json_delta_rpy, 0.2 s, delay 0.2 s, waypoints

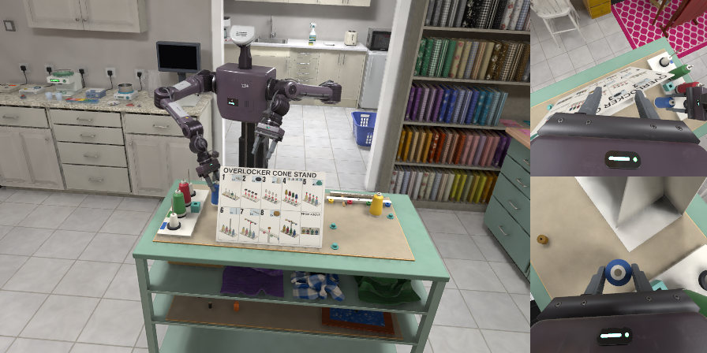R 556 60 927, 13 48 -87, 97 -25 0, 46. L 611 289 1159, 55 -15 -82, -27 -96 0, 61. Base. Camera 1982 741 1808, -85 -27 -46, -32 95 4

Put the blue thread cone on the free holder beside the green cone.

{"right": {"position": {"x": -0.6, "y": 1.9, "z": 0.0}, "rotation": {"roll": 0.0, "pitch": -0.2, "yaw": -0.1}, "grip": 0.37}, "left": {"position": {"x": -0.6, "y": 1.9, "z": 0.0}, "rotation": {"roll": 0.0, "pitch": -0.2, "yaw": -0.3}}, "base": {"forward": -10.7, "left": 16.9, "turn_left": 8.8}}
